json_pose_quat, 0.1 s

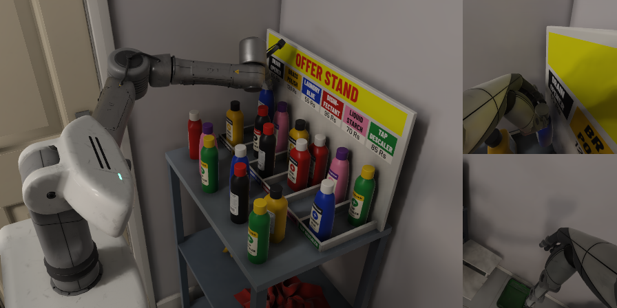R 489 -464 436, 0 0 -100, 100 0 0, 104, tips 9 -10 133, 25 112 135, 7 113 135, -11 113 131. L 745 650 205, 53 2 -85, 3 -100 0, 23, tips 15 -30 134, 26 -69 136, 7 -70 135, -11 -47 60. Base. Camera 68 -439 826, 37 73 -58, 89 -45 0
{"right": {"position": [0.489, -0.464, 0.436], "rotation": [0.001, -0.707, -0.707, 0.001], "gripper": 0.104, "thumb": [0.009, -0.010, 0.133], "index": [0.025, 0.112, 0.135], "middle": [0.007, 0.113, 0.135], "ring": [-0.011, 0.113, 0.131]}, "left": {"position": [0.745, 0.650, 0.205], "rotation": [0.005, -0.961, -0.014, -0.275], "gripper": 0.023, "thumb": [0.015, -0.030, 0.134], "index": [0.026, -0.069, 0.136], "middle": [0.007, -0.070, 0.135], "ring": [-0.011, -0.047, 0.060]}, "base": [0.000, 0.000, 0.000]}

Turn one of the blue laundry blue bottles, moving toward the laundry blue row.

{"right": {"rotation": [0.001, -0.707, -0.707, 0.000]}, "left": {"position": [0.744, 0.647, 0.219], "rotation": [0.000, -0.964, 0.014, -0.266], "gripper": 0.008, "thumb": [0.017, -0.059, 0.124], "index": [0.024, -0.053, 0.130], "middle": [0.006, -0.056, 0.130], "ring": [-0.011, -0.046, 0.061]}}
